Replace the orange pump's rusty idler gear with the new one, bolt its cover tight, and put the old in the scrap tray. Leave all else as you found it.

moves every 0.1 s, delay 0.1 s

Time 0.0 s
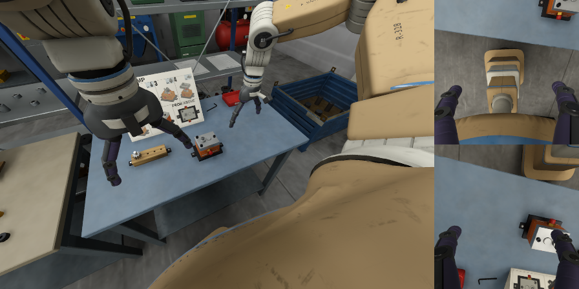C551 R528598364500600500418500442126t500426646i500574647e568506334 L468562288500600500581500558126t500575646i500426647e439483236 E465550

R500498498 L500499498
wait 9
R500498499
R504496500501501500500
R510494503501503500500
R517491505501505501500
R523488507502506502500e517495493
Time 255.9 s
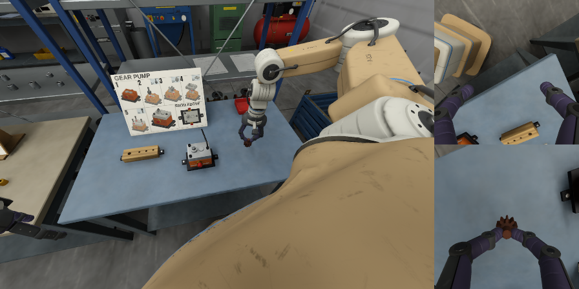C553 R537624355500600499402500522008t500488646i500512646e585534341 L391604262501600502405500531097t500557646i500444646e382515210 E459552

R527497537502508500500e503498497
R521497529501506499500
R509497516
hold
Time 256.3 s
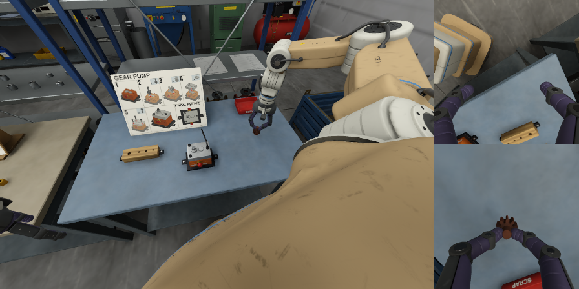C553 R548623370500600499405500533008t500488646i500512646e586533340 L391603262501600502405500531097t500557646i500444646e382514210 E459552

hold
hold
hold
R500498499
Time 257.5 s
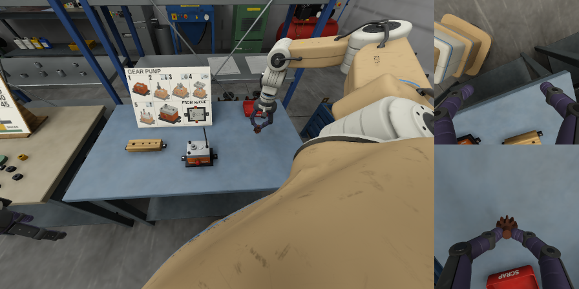C553 R548623371500600500405500533008t500488646i500512646e586533340 L392603262501600502405500531097t500557646i500444646e382514210 E459552

R500498500 B467456562
B468456562
B468457561
B470461556
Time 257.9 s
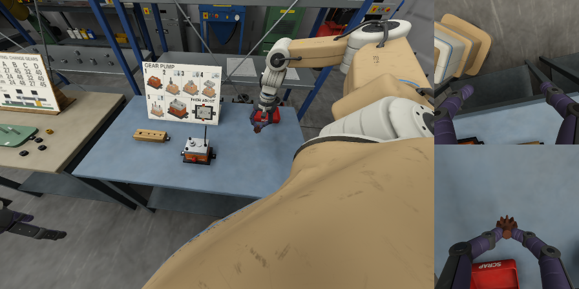C553 R548623371500600500405500532007t500488646i500512646e586533340 L391603262501600502405500531097t500557646i500444646e382515210 E459552

B474466549
B477469544
B481476534
B487484523
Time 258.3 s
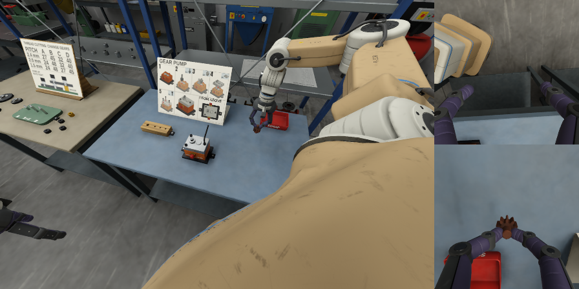C553 R547624371500600500405500533007t500488646i500512646e585533340 L391603262501600502405500531097t500557646i500444646e381515210 E459552

B493491513
hold
hold
hold
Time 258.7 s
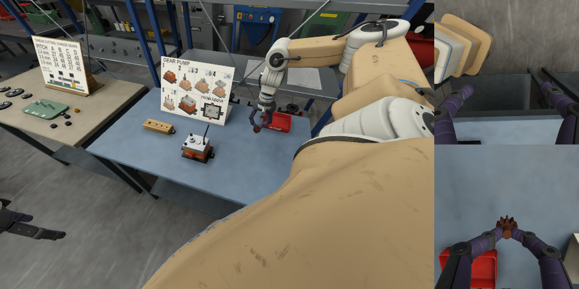C553 R548623371500600500405500532007t500488646i500512646e585533340 L391604262501600502405500531097t500557646i500444646e382515210 E459552

hold
hold
hold
hold
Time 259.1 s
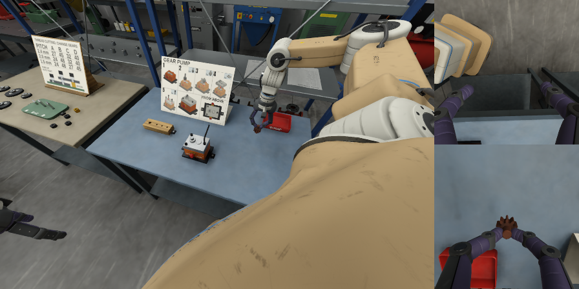C553 R548623371500600500405500533007t500488646i500512646e586533340 L391603262501600502405500531097t500557646i500444646e382514210 E459552

hold
E491495
E467481
E436464
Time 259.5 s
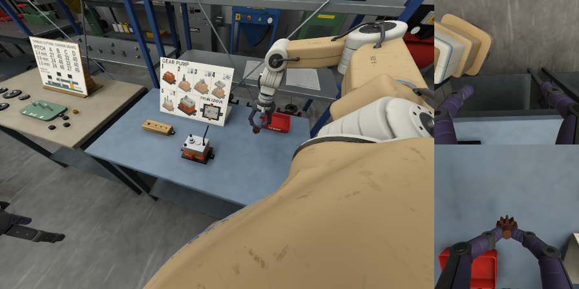C551 R542624373500600500404500528007t500488646i500512646e581533343 L390604257501600502404500527097t500557646i500444646e383515205 E456551

E411450
E405447
E420455
hold
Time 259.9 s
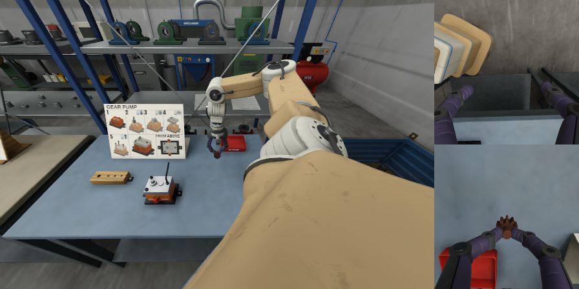C538 R481629376500600500401500488007t500488646i500512646e529539364 L388609209500600502401500487097t500557646i500444646e402520158 E433538

hold
hold
hold
hold
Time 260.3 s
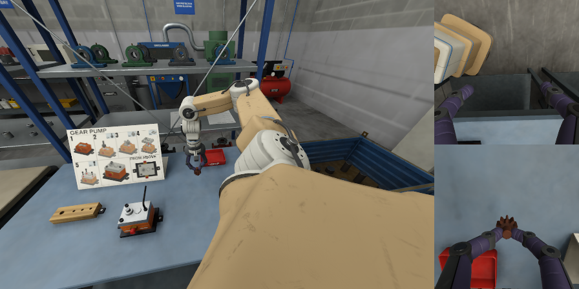C537 R474630374500600500401500483007t500488646i500512646e523539365 L389610203500600502402500482097t500557646i500444646e405521154 E430536

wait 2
R505498510
R509498522
R513497532
R515497538
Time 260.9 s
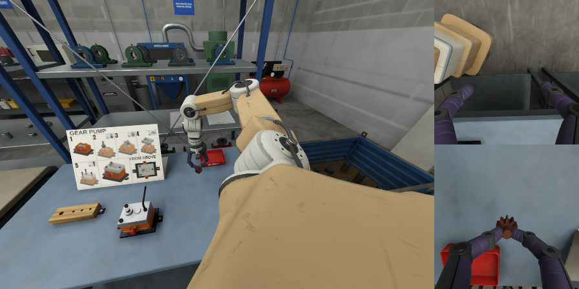C537 R477630381500600499401500483008t500488646i500512646e524540365 L389610204500600502402500482097t500557646i500444646e405521154 E430536

R516497542
R516498542502499500500
R516499542
R515501540501500500500
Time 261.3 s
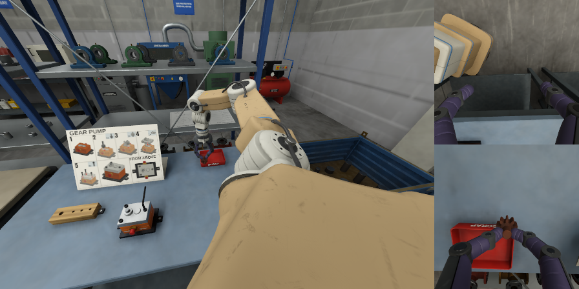C537 R484630402500600500401500483008t500488646i500512646e518540365 L389610203500600502402500482097t500557646i500444646e405521154 E430536

R513505533
R509508523e465521495
R504505511e476517495
R502501502
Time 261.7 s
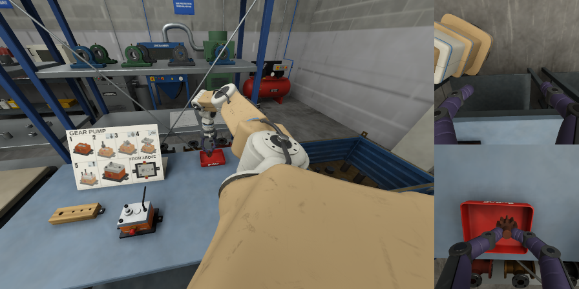C537 R488633413500600499401500483008t500488646i500512646e506547363 L389610203500600502402500482097t500557646i500444646e405521153 E430536

hold
hold
R501497498
hold
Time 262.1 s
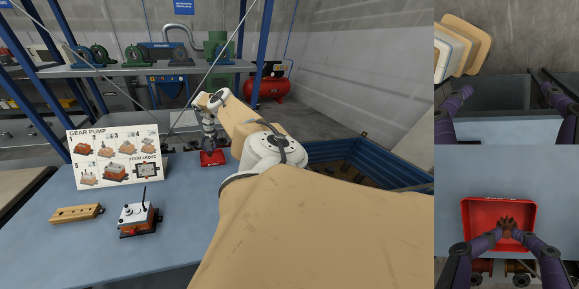C537 R488633414500600500401500483008t500488646i500512646e506547363 L389610203500600502402500482097t500557646i500444646e405521153 E430536

R500499497
R500501497
R500502498
R500503498
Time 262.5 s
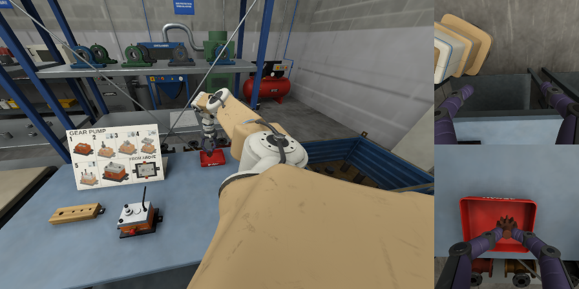C537 R488634414500600500401500483008t500488646i500512646e505548363 L389610203500600502402500482097t500557646i500444646e405521153 E430536

R500503498
R502503497
R501503497
R501503497
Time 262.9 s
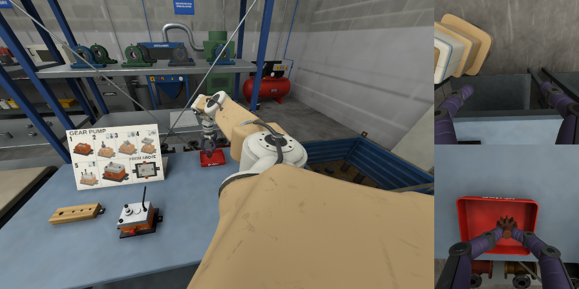C537 R488637414500600500401500483008t500488646i500512646e504550363 L389610203500600502402500482097t500557646i500444646e405521153 E430536

R501503497
R501503497
R501503497
R501503498
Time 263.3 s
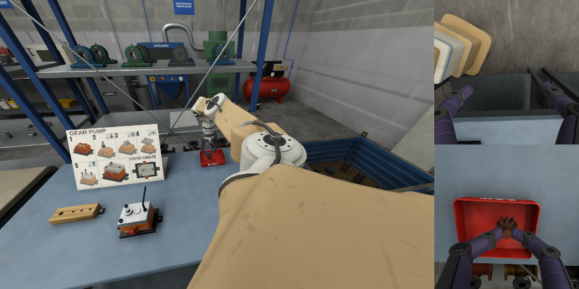C537 R488639414500600500401500483008t500488646i500512646e504551362 L389610203500600502402500482097t500557646i500444646e405521153 E430536

R501503498
R501503497
R501503497
R502502497
